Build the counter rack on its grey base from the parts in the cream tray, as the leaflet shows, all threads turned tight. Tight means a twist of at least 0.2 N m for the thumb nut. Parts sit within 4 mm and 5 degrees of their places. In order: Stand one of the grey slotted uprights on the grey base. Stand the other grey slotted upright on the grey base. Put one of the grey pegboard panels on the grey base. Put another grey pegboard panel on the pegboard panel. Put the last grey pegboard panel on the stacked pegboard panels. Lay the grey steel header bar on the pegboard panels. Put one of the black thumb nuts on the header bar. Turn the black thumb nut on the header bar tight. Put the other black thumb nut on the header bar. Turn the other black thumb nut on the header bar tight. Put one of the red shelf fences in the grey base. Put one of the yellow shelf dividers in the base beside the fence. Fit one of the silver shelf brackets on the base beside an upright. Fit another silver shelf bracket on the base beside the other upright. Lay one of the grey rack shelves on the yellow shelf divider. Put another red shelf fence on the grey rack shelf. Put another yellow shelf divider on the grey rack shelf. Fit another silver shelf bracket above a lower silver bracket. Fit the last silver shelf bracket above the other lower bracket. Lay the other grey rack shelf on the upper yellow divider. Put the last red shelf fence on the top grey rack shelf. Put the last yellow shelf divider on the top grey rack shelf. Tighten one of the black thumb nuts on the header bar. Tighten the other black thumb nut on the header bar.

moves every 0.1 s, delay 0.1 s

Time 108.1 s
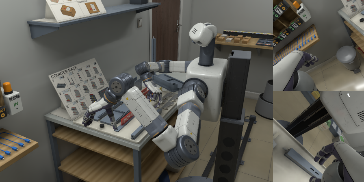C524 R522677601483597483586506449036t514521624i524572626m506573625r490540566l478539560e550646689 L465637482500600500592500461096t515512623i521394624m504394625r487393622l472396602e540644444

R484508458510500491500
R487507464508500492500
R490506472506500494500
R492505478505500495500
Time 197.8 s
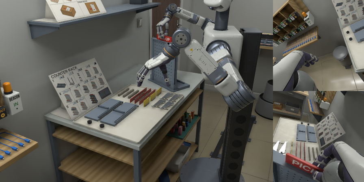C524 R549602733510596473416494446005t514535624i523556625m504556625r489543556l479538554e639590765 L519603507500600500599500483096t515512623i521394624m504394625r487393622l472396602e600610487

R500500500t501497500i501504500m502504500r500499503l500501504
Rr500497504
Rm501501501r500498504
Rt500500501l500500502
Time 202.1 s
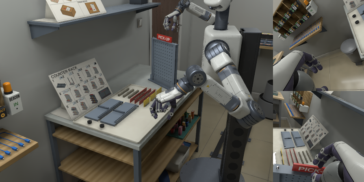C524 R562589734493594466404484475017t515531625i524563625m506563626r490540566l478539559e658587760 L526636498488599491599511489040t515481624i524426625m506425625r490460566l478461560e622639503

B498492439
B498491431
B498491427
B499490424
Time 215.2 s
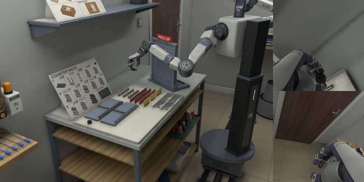C524 R730599860496600500449498586017t515531625i524563625m506563626r490540566l478539559e809579794 L493656718490599492589506455018t515471624i524437625m506439625r490457556l478458551e580640665

L498446521496513502500
L500448522496513501500
L501448523497512501500
L504449524498512500500
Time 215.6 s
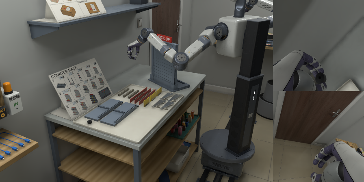C524 R730599860496600500449498586017t515531625i524563625m506563626r490540566l478539559e809579794 L492636726485598489580505441018t515471624i524437625m506439625r490457556l478458551e570628666

L508450527498512499500e481453502
L512452528498511498500
L518457530500510497500
L525461530501510496500
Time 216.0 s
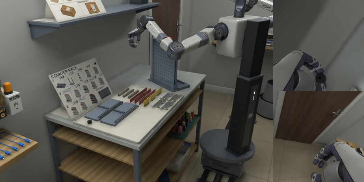C524 R730599860496600500449498586017t515531625i524563625m506563626r490540566l478539559e809579794 L494617736484598488570503429018t515471624i524437625m506439625r490457556l478458551e562610668

L532468530502509495500
L537473529503507495500
L541480528504505494500
L543486525504504493500
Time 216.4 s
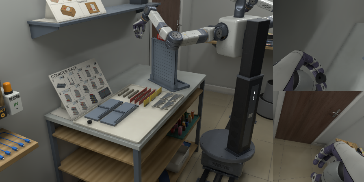C524 R730599860496600500449498586017t515531625i524563625m506563626r490540566l478539559e809579794 L506603748488599491561500421018t515471624i524437625m506439625r490457556l478458551e559595669

L542492521504503493500
L539496517504502494500
L533499513504501495500
L527502510503501496500
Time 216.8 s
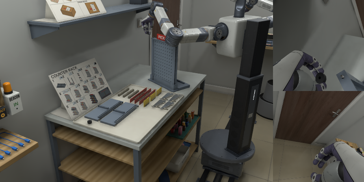C524 R730599860496600500449498586017t515531625i524563625m506563626r490540566l478539559e809579794 L525599758497600497557500418018t515471624i524437625m506439625r490457556l478458551e559590669

L519505507502501497500
L512507505
L506507503501500499500
L502506501
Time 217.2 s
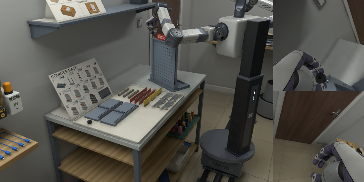C524 R730599860496600500449498586017t515531625i524563625m506563626r490540566l478539559e809579794 L532600761500600500557500418018t515471624i524437625m506439625r490457556l478458551e559592669

hold
hold
L500500500
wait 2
L499501499
L498502499500499499500
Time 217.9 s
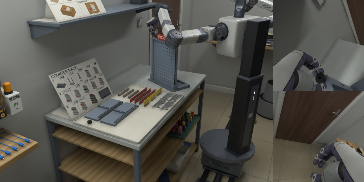C524 R730599860496600500449498586017t515531625i524563625m506563626r490540566l478539559e809579794 L532602761501600500557500418018t515471624i524437625m506439625r490457556l478458551e559594669

L498503498
L499503499
L500504500
L500504500
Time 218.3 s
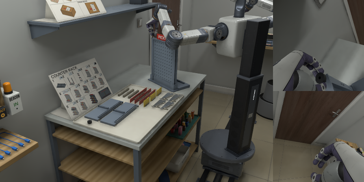C524 R730599860496600500449498586017t515531625i524563625m506563626r490540566l478539559e809579794 L532603760501600500557499418018t515471624i524437625m506439625r490457556l478458551e559595669

L500505500
L500505500
L500505500
L500503500
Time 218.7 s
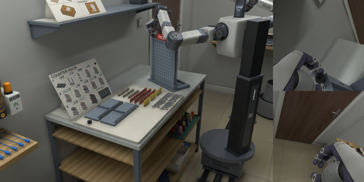C524 R730599860496600500449498586017t515531625i524563625m506563626r490540566l478539559e809579794 L532605760501600500557500418018t515471624i524437625m506439625r490457556l478458551e559597669

L500502500
L500502500
hold
L500502500
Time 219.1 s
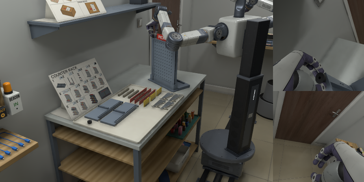C524 R730599860496600500449498586017t515531625i524563625m506563626r490540566l478539559e809579794 L532606760501600501557500418018t515471624i524437625m506439625r490457556l478458551e560597669

hold
hold
L500500500
L500500500500500500500
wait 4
L500500500501510500500t501482494i499509497
L500500500501522500500t501481494
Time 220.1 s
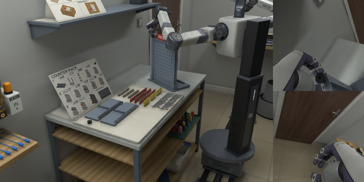C524 R730599860496600500449498586017t515531625i524563625m506563626r490540566l478539559e809579794 L532606760501600501557500418018t515471624i524437625m506439625r490457556l478458551e560598669

L500501500501537500500
L500500500500547500500
L500500499501553501500
L500500499501552501500
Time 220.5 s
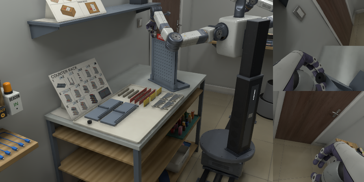C524 R730599860496600500449498586017t515531625i524563625m506563626r490540566l478538559e809579794 L532606760502600500517500401018t515471624i524437625m506439625r490457556l478458551e559597669

L500500500502544501500
L500499501501533500500
L500499501501519500500
hold
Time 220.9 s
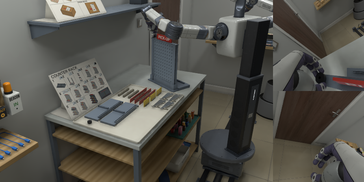C524 R730599860496600500449498586017t515531625i524563625m506563626r490540566l478539559e809579794 L532606760501600501459501409018t515471624i524437625m506439625r490457556l478458551e559579672

hold
hold
hold
L501500500499499501500t500491498i499505499m500504499
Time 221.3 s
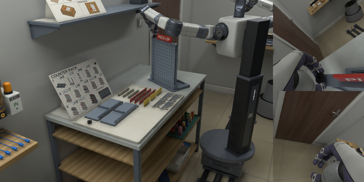C524 R730599860496600500449498586017t515531625i524563625m506563626r490540566l478539559e809579794 L532606760501600501453501412018t515471624i524437625m506439625r490457556l478458551e559576674

L500500499499497501500t500499500i500501500m500501500
L500500499499488501500t500502500i500498500m500498500
L500500499499476500500t500504500i500496500m500496500
L500501499499461500500t500504500i500495500m500496500
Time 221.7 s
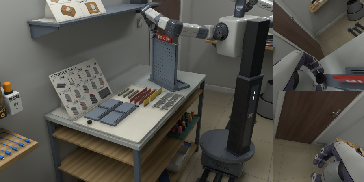C524 R730599860496600500449498586017t515531625i524563625m506563626r490540566l478539559e809579794 L532606760500600500458500409021t515473625i524436626m506437625r490457556l478458551e559578672

Re500500500 L500500500500450500500m500497500e500561494
L500500501501444500500t500501500m500497500r500501501l500500501
L500500500500441500500r500501502
L501500501499441500500m500498500r500502506l501502505
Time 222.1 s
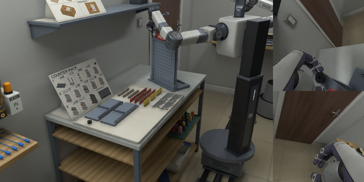C524 R730599860496600500449498586017t515531625i524563625m506563626r490540566l478538559e809579794 L532606760500600500518500402029t515476624i524431626m506433625r490457556l478458551e559598670

L501499501499441501500r500501504l500501503
L500499500500441501500l501502505
L500499500500441500500r500500502l501501504e501430509
L500500501500441500500l501501504
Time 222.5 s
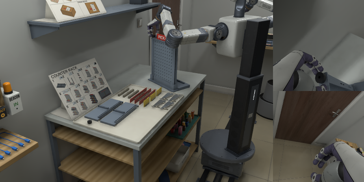C524 R730599860496600500449498586017t515531625i524563625m506563626r490540566l478539559e809579794 L532606760500600500588500452030t515476624i524431626m506431625r490459561l478461556e559583670

L500500502500441500500r500500502l500500502
L499499502500441500500r500500502
L500500502500444500500r500500502l500500501e508441550
L500500501500454501500r500500502e512451545
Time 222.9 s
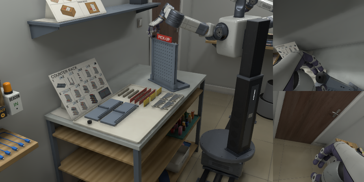C524 R730599860496600500449498586017t515531625i524563625m506563626r490540566l478539559e809579795 L532606760500600500598500520030t515476624i524431626m506431625r490459564l478461559e561560682

L500500500500465501500e514460536
L500499499500480500500r500501501
L500499499500492500500r500501501
hold
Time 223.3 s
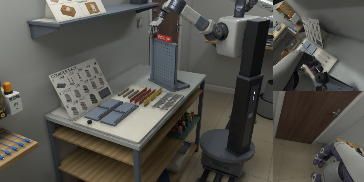C524 R730599860496600500449498586017t515531625i524563625m506563626r490540566l478539559e809579794 L532606760500600500576501565030t515476624i524431626m506431625r490459565l478461560e565544696

hold
hold
L500500501500501500500t500495500i499506500m500505500
L500500501500502500500
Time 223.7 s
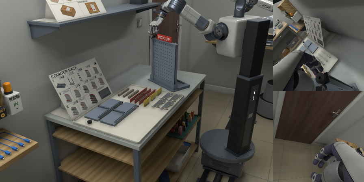C524 R730599860496600500449498586017t515531625i524563625m506563626r490540566l478539559e809579794 L532606760500600500575501566030t515476624i524431626m506431625r490460566l478461560e565544696

L500500500t500495500i500506500m500505500
L500500499501504500500t500495500i500506500m500505500
L500500500501513500500t500497499i500502499m500502499
L500500500500524500500t501491497i499504498m500504498r500500498l500500498
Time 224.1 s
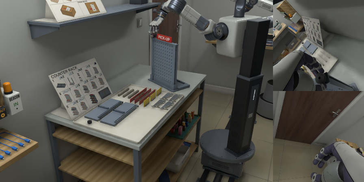C524 R730599860496600500449498586017t515531625i524563625m506563626r490540566l478539559e809579794 L532606760500600500577500563021t515472625i524437626m506436626r490460566l478461560e565544695

L500500499500538500500t501484495i499507497m500506497r500500497l501500497
L500500499500550499500t501481494i498509497m500508497r500500497
L500500499500556500500i498510497r500500497l501499497
L500500499500557500500t501481494m499509496r500500497
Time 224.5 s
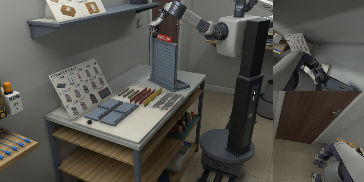C524 R730600860496600499449498586017t515531625i524563625m506563626r490540566l478539559e809579794 L532606760500600500598500521018t516471624i524438625m506437625r490460563l479461557e564553682

L500500499500556500500r500500497l501500498
L500500500500555500500i499510497r500500497l500500498
L500500501500555500500l500500498e487601511
L500500501500557500500t500481494r500499497l500500498e493574516
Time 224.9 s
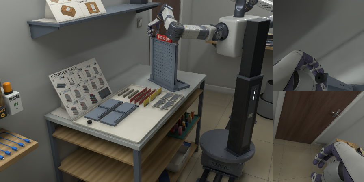C524 R730599860496600500449498586017t515531625i524563625m506563626r490540566l478539559e809579794 L532606760501600500586499449018t516470624i524438625m505437625r490460560l479460554e560586669

L500500500500558500500
L500500499500557501500l500499498
L500499499501546501500
L500499500501534501500r499499499e501473492
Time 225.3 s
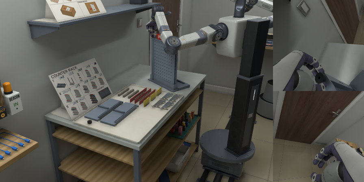C524 R730599860496600500449498586017t515531625i524563625m506563626r490540566l478539559e809579795 L532606760501600499526499403018t515470624i524438625m505437625r490459557l479460552e558605674

L500500500500524500500e507443481
L500500499500520500500r500498499l500499500
L500499499500519500500
L500499500500521500500
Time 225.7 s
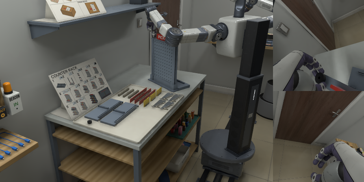C524 R730599860496600500449498586017t515531625i524563625m506563626r490540566l478539559e809579795 L532606760500600500487500401018t515470624i524438625m505437625r490458556l478459551e560587669

L499500501500524500500
L499500501500524500500
L500499501501516500500
L501499500500507500500
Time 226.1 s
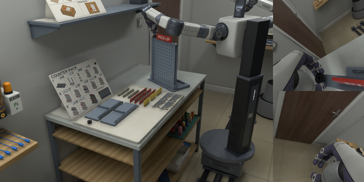C524 R730599860496600500449498586017t515531625i524563625m506563626r490540566l478539559e809579795 L532606760500600500458500409018t515470624i524438625m505437625r490457556l478458551e560573672

L501499500500502500500
hold
hold
hold
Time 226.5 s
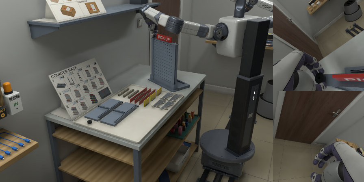C524 R730599860496600500449498586017t515531625i524563625m506563626r490540566l478539559e809579795 L532606760500600500452500412018t515470624i524438625m505437625r490457556l478458551e560572674

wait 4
L500498500500499500500t499487496i499507498m501506498
L500499499500496500500t500496499i500502499m500502499
L501499499500488500500t500501500i500499500m500499500
L501499499500478500500t500503500i500497500m499497500
L501500499500469500500t501504500i500495500m499496500e498552487
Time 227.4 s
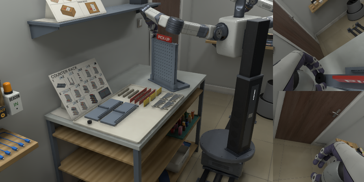C524 R730599860496600500449498586017t515531625i524563625m506563626r490540566l478539559e809579795 L532606760500600500458500409020t515472624i524437625m506436625r490457556l478458551e560574672

L501500500500463500500
L500501502500459500500
L498500502500452500500
L499501500499445500500i499498500m501499500r500502503l500501503
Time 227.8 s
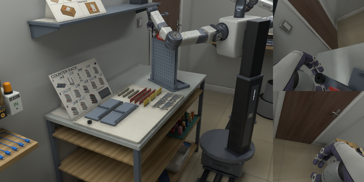C524 R730599860496600500449498586017t515531625i524563625m506563626r490540566l478539559e809579795 L532605760500600501504501400028t516475624i524433625m505432625r490457556l478458551e558600672

L502499499499442500500t499500500r500502506
L502498499499442500500r500500505l501502506
L500499500500443500500r500501503e508419488
L499500501500444500500r500500502l500500503e512400499
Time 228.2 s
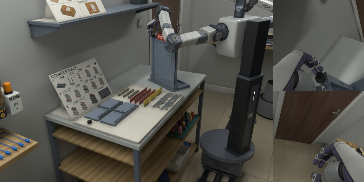C524 R730599860496600500449498586017t515531625i524563625m506563626r490540566l478539559e809579795 L532605760500600500571499430030t515476624i524431625m506431625r490459561l478460555e559597671

L500501501500443500500r500500502l500500502
L501500502500442500500r500500502
L500499502500441501500r500500502
L500499502500443501500l500500501
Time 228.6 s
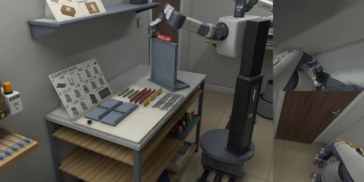C524 R730599860496600500449498586017t515531625i524563625m506563626r490540566l478539559e809579794 L532606760501600500600499499030t515476624i524431625m506431625r490459564l478461559e563560676

L500500501500453500500r500500502
L499500500500465500500r500501501
L499500499500480500500
hold
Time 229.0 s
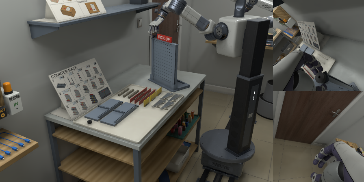C524 R730600860496600500449498586017t515531625i524563625m506563626r490540566l478539559e809579794 L532606760500600500580500560030t515476624i524431625m506431625r490459566l478461560e566544694

hold
L500499500
hold
Lt500495500i500505500m500505500
L500500500501502500500
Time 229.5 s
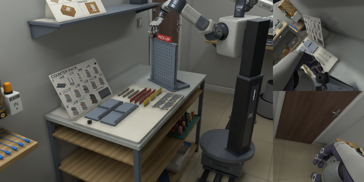C524 R730599860496600500449498586017t515531625i524563625m506563626r490540566l478539559e809579794 L532605760500600500575500566030t515476624i524431625m506431625r490460566l478461560e566543697

Li500505500m500505500
L500500500500502500500t500496500i500505500m501505500
L500500500500508500500t500501500i500500499m501505500
L500500500500518500500t500497499i500502499m500501499
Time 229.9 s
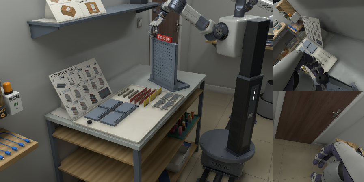C524 R730599860496600500449498586017t515531625i524563625m506563626r490540566l478539559e809579794 L532605760500600500577500564021t515472624i524436626m506436626r490460566l478461560e566544696

L500501499500531500500t501488497i499505499m499503498r500500498l501500498
L500501499500544500500t501484496i499507499m499504498r500500497e494535456
L500500499500546500500i499508498m500505498l501500497
L500500500500536500500i499509497m500506497r500500497
